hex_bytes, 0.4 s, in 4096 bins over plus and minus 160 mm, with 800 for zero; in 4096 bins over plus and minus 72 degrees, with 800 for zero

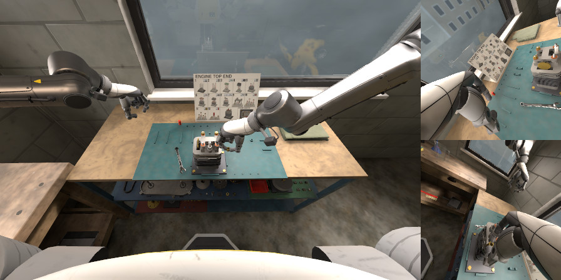R 68 431 313, -4 100 -4, -94 -3 33, 0, tips 18 39 122, 19 63 124, 7 48 68, -11 47 60. L -287 372 448, 0 100 0, -58 0 -81, 13, tips 16 -30 123, 18 -72 124, 7 -47 80, -11 -44 71. Base. Head 0 50. Camera 669, 0 77 64, 100 0 0

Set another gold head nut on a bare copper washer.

790C788027DF7F5A51FFF8008008008008008008008008008008008007F1803807800800800E03800800800800800800800800800800800800800800800800800
